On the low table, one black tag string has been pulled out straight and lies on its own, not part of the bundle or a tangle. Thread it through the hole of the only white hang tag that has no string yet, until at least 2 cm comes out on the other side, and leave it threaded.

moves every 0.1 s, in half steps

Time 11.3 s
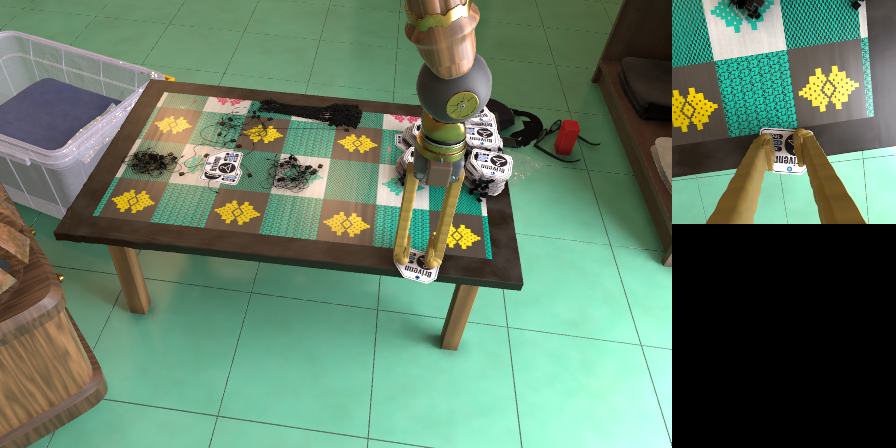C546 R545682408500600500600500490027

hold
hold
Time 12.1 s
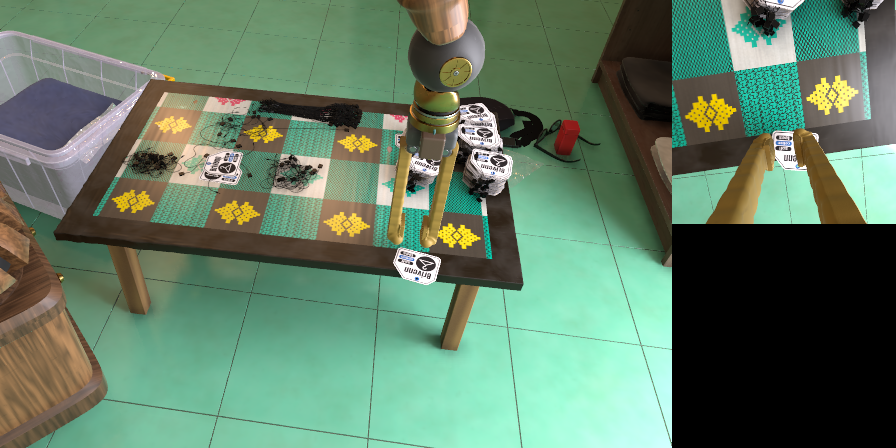C546 R542673411501600500600499490027

R449458576499496502500
R447472583
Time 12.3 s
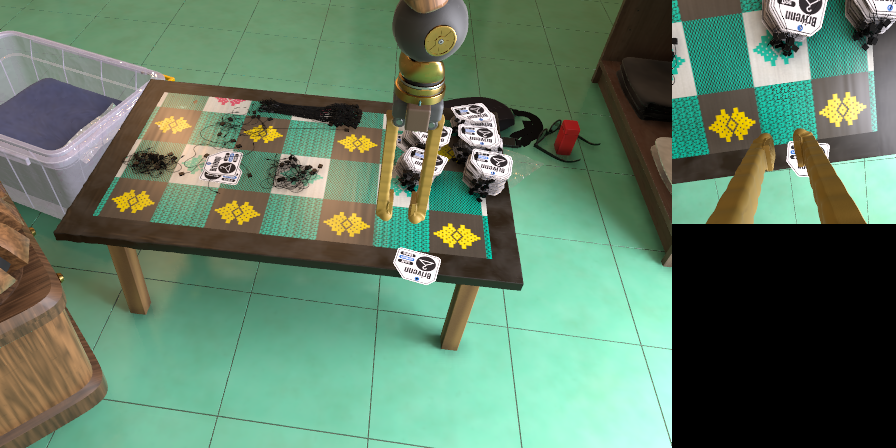C546 R535666421501600500600499492027

R444488585501496503500
R444494585502496501500
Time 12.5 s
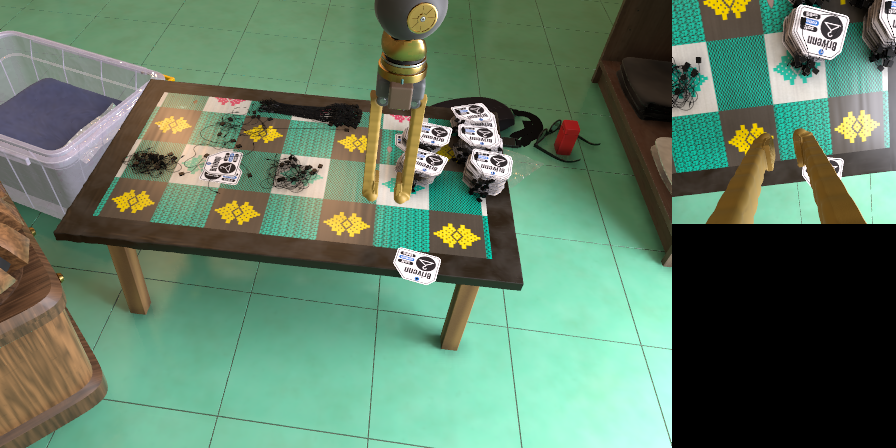C546 R529665431501600499600499493027

R442498586501494503500
R444498587501494503500
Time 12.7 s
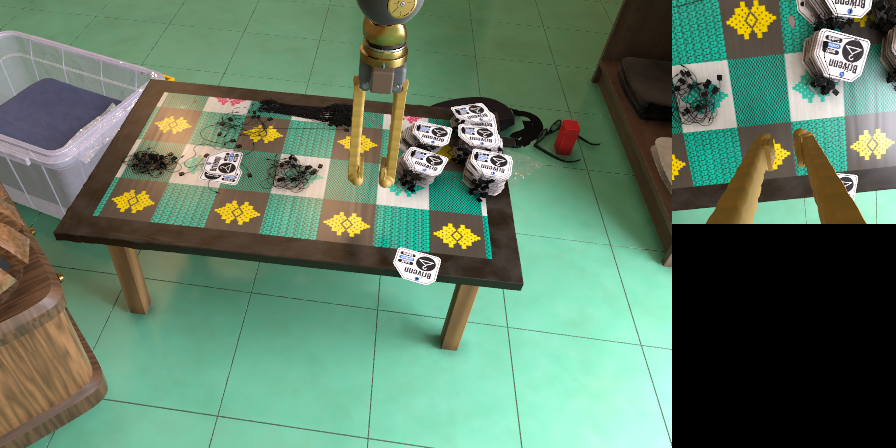C546 R523665440501600499600499495027

R442500586502496501500
R442500584502496501500
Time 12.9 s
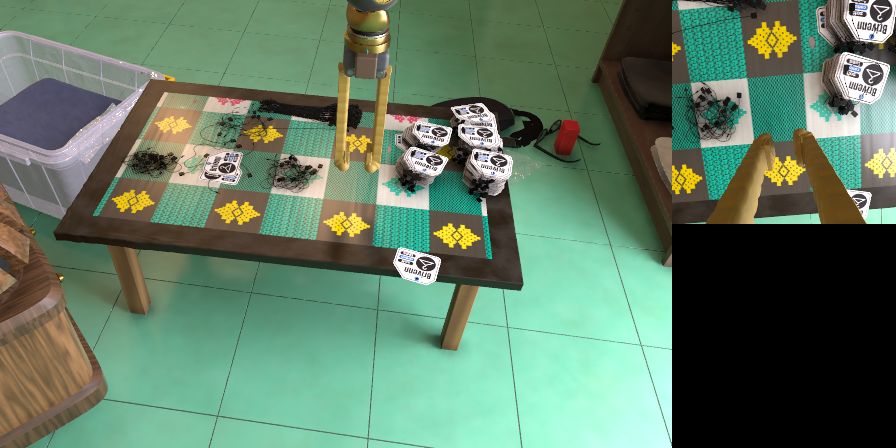C546 R517665450501600500600499497027

R442500584501496503500
R444500587501496503500
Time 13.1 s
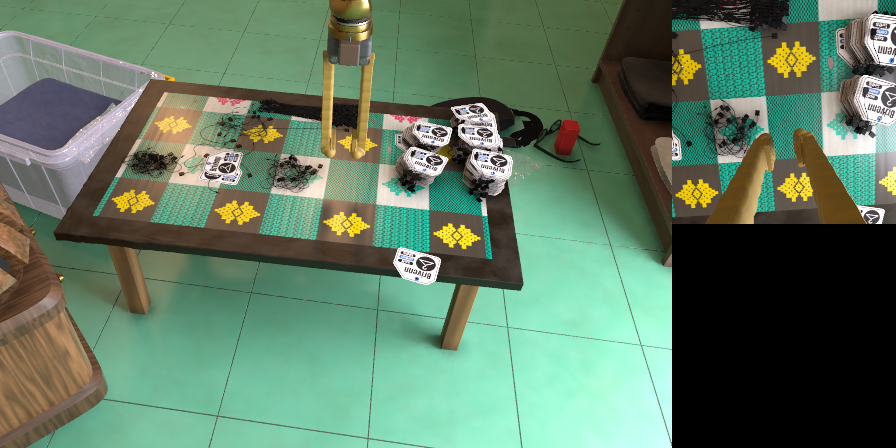C546 R511665459500600499600500499027

R444498587502494501500
R444498587502494501500
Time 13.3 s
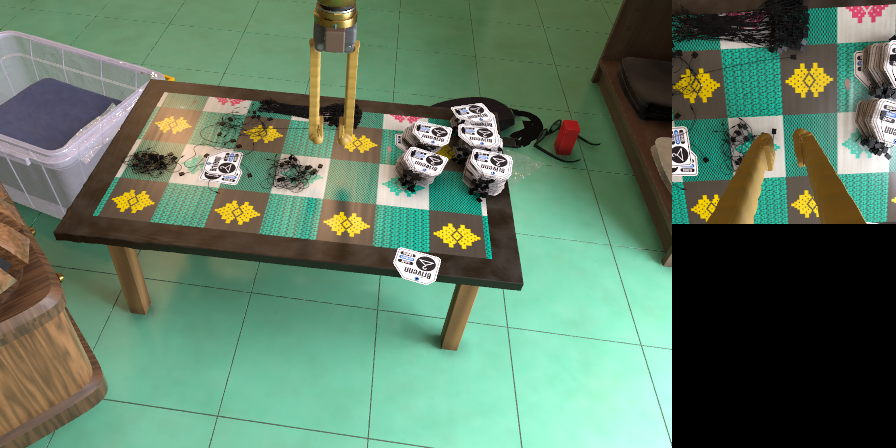C546 R506665466500600499600500500027

R442502584502496501500
R442508584502496501500
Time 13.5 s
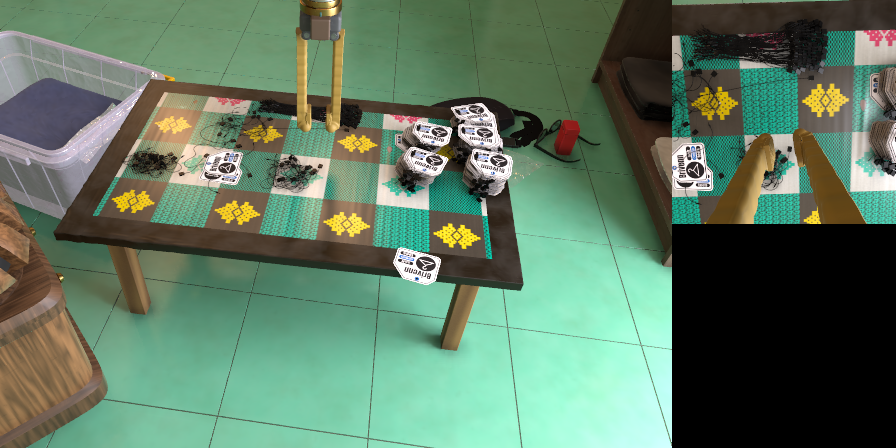C546 R498665478501600499600499502027

R448520580502496501500
R452532573501496503500
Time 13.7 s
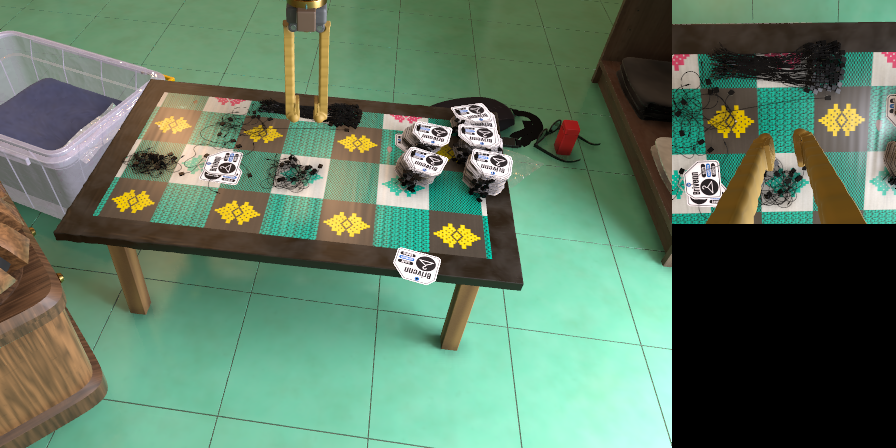C546 R493667487501600499600499504027

R461538559501496503500
R468538544502496501500
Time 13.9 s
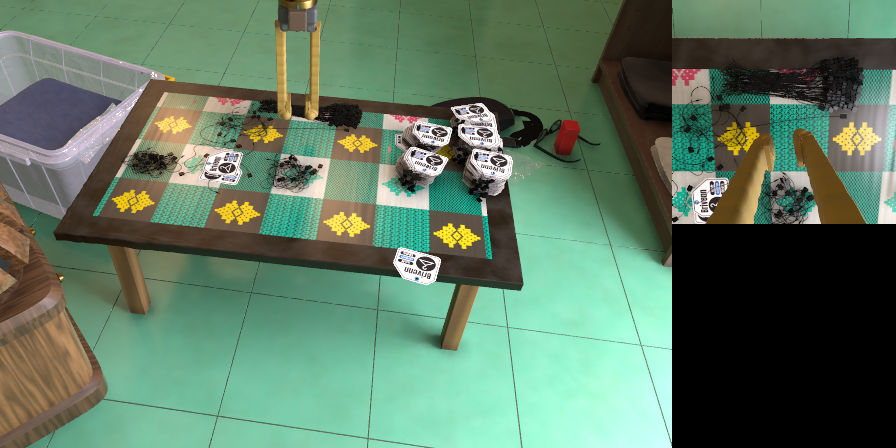C546 R488671494500600499600500506027

R479528531
R487520521
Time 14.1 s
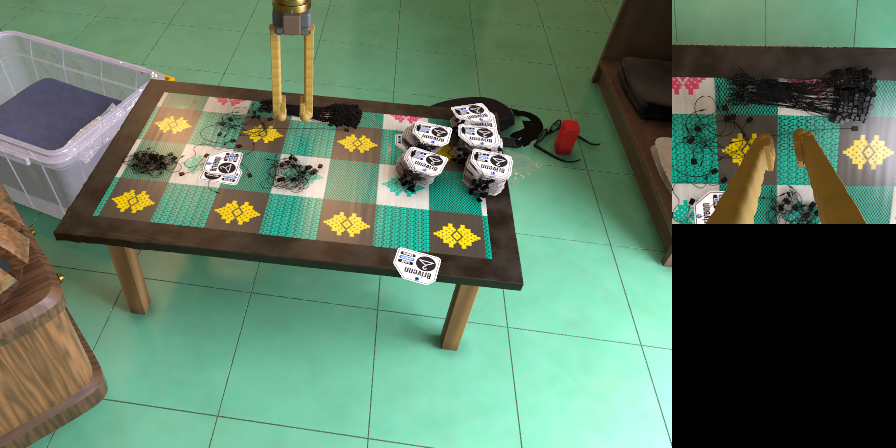C546 R486675497500600499600500507027

R495510509
hold
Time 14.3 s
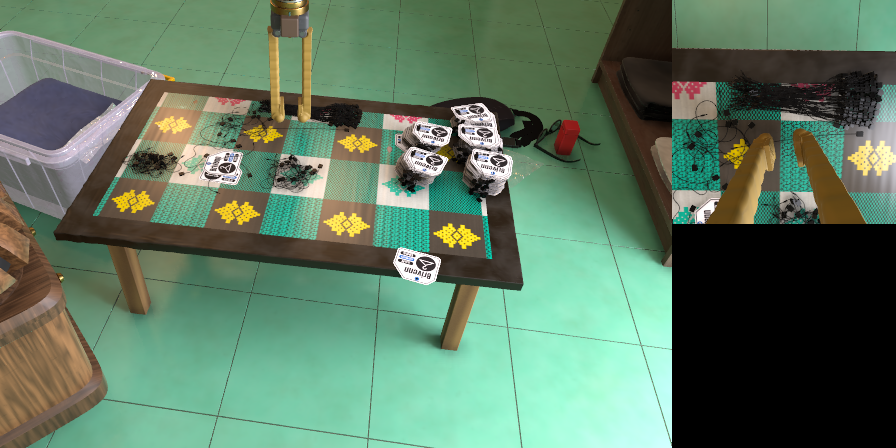C546 R485676498500600500600500506027

R500498500
hold
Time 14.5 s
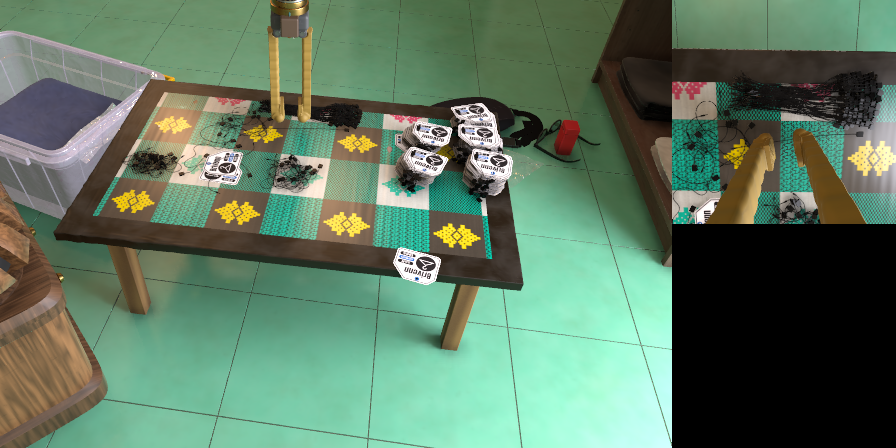C546 R485676498500600500600500506027

R500500500
R499510497
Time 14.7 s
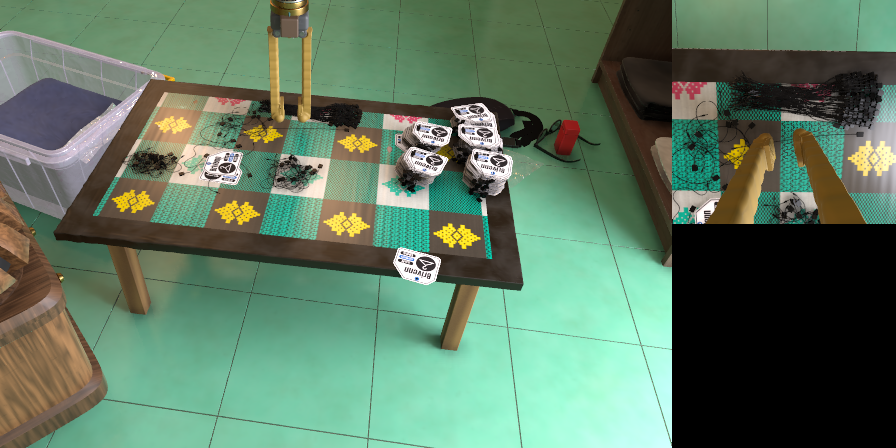C546 R485676498500600500600500507027

R499522497
R499526497
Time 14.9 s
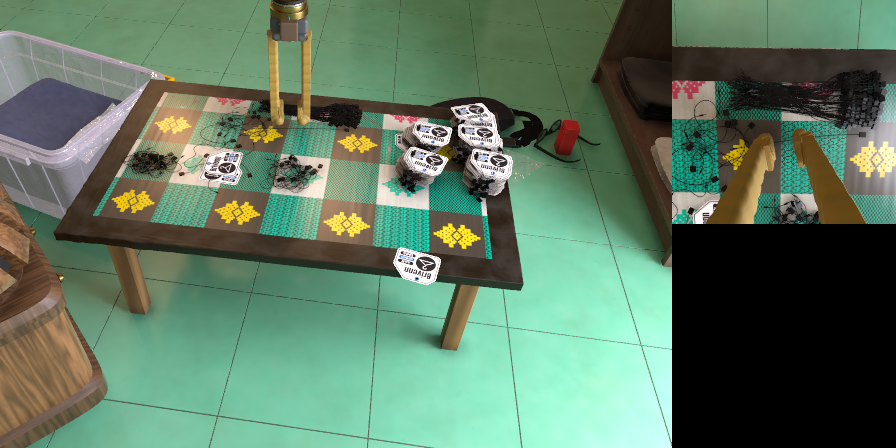C546 R485679498500600500600500506027

R499524497
R499520497
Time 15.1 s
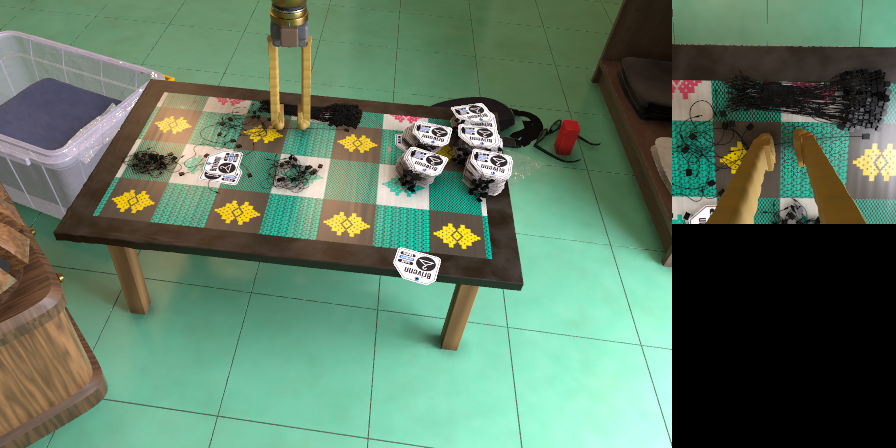C546 R485681498500600500600500506027

R498512499
R500506500
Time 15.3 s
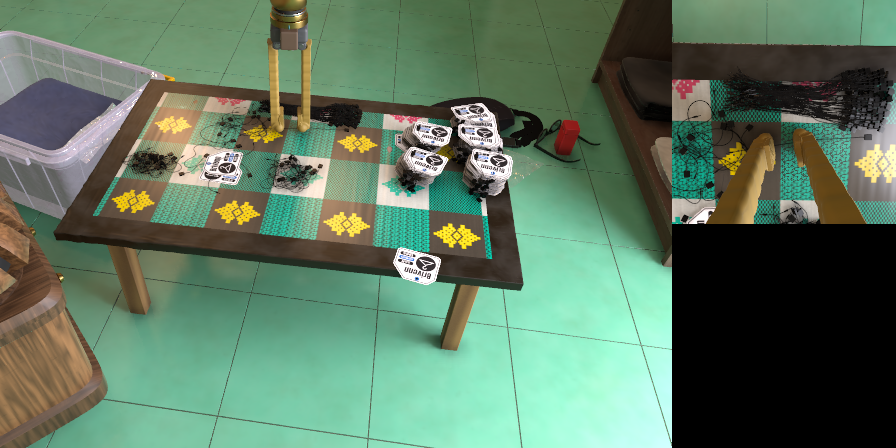C546 R485682498500600500600500506027

hold
hold
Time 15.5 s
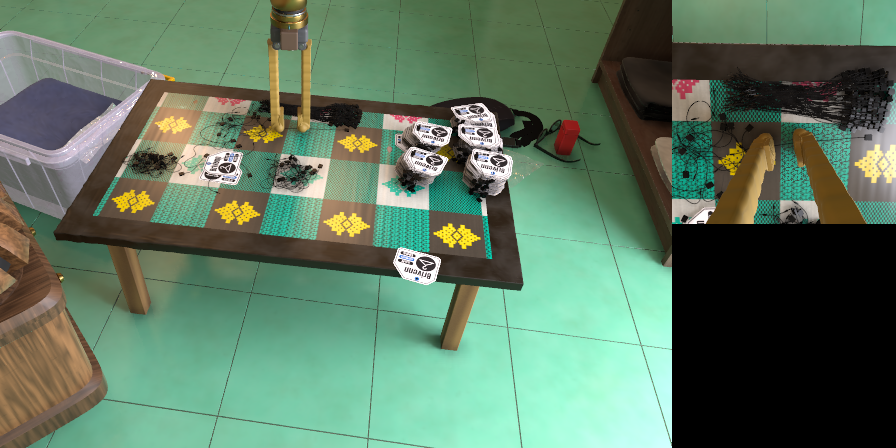C546 R485682498500600500600500506027

hold
hold
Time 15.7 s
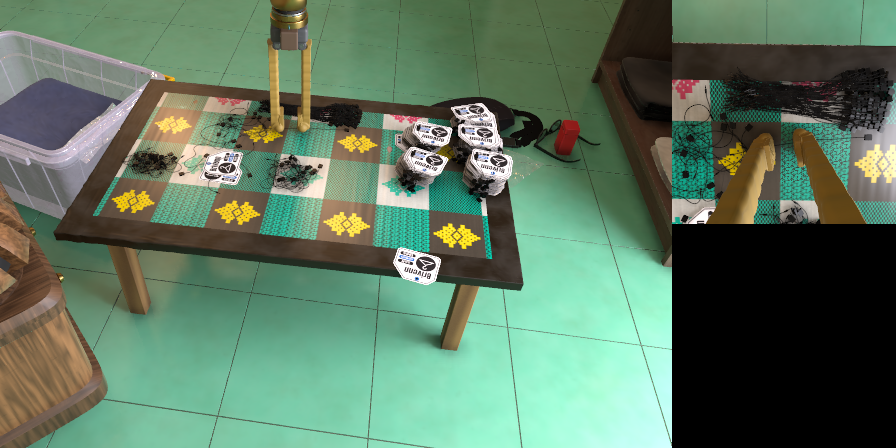C546 R485682498500600500600500506027

R500508500500498500490
R500510500500498500490
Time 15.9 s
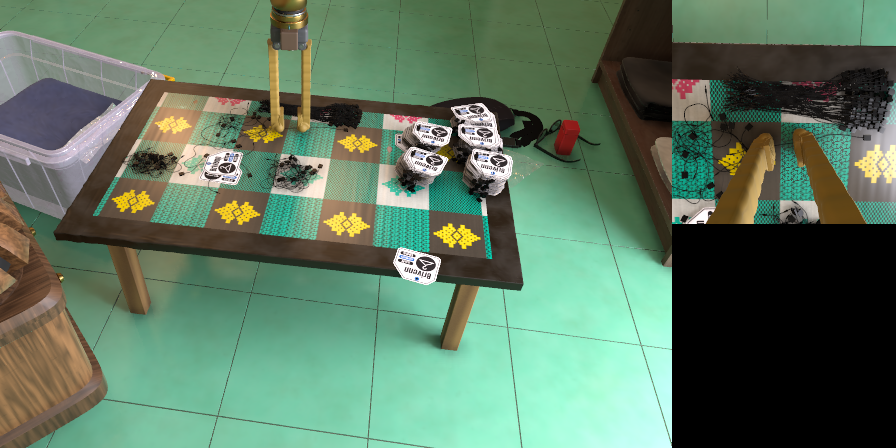C546 R485682498500600500600500507027

R498510499500500500490
hold
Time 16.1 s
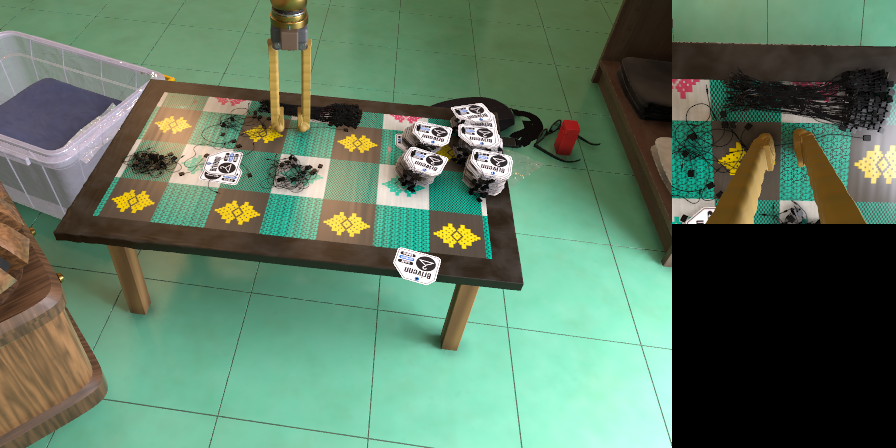C546 R485682498500600500600500507027

hold
R498508499500500500490
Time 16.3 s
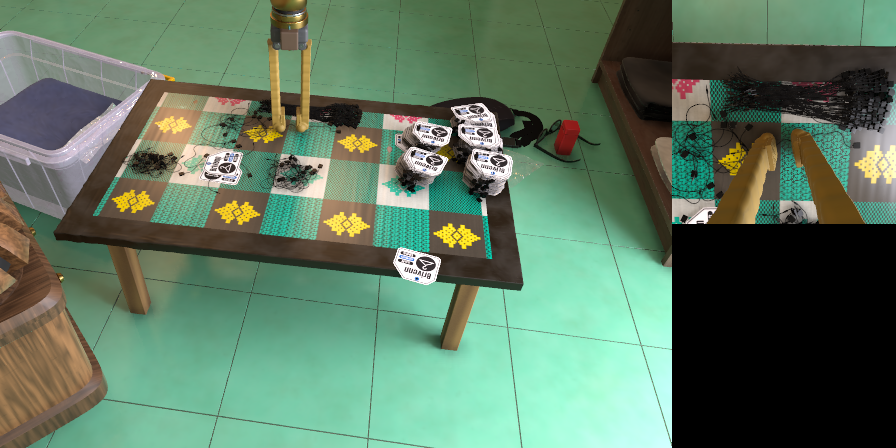C546 R485682498500600500600500507021

R499510497500500500491
R499510497500500500492
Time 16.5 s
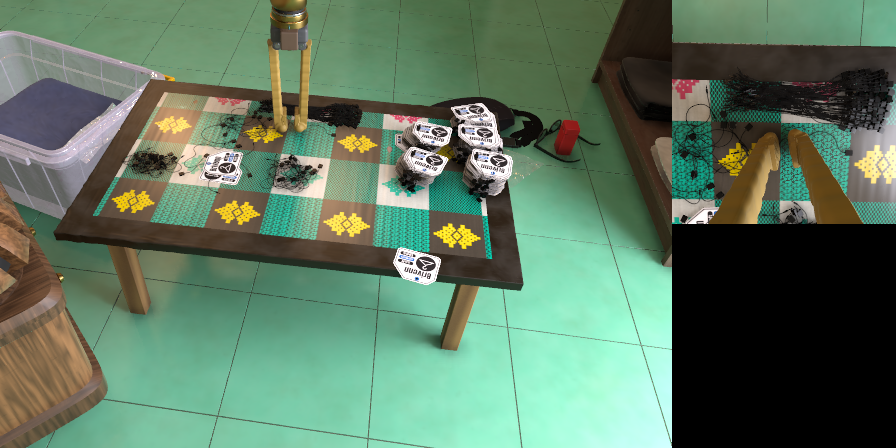C546 R485682498500600500600500507010

R499510497500500500495
hold
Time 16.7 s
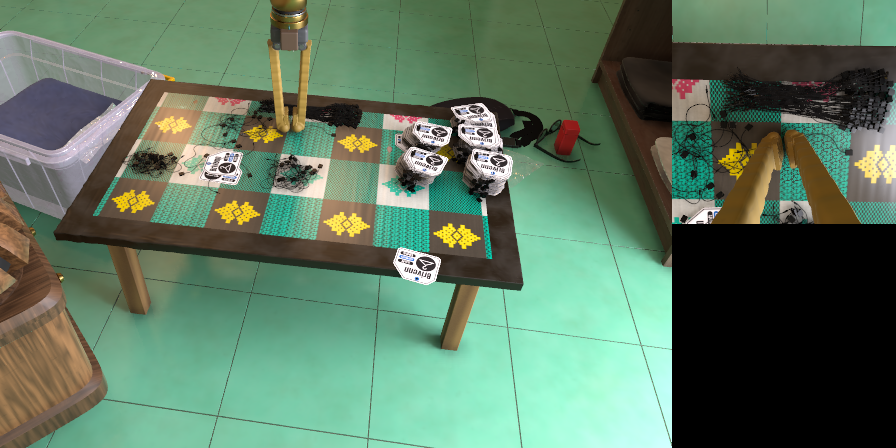C546 R485682498500600500600500507002

hold
hold
